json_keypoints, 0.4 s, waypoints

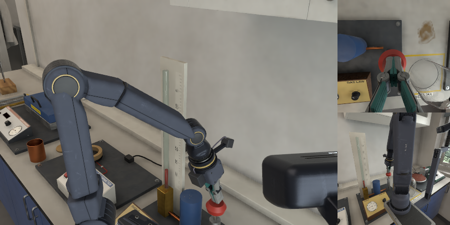R 412 -99 1089, 34 -11 -93, 1 -99 12, 0. Camera -118 -492 1632, 61 67 -42, 74 -67 0
{"arm": {"points": [370.7, -85.9, 1200.7, 411.5, -89.2, 1087.4, 411.7, -109.1, 1089.8]}}

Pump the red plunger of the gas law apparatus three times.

{"arm": {"points": [371.0, -85.8, 1170.0, 410.8, -88.1, 1056.3, 411.0, -108.8, 1058.7]}}
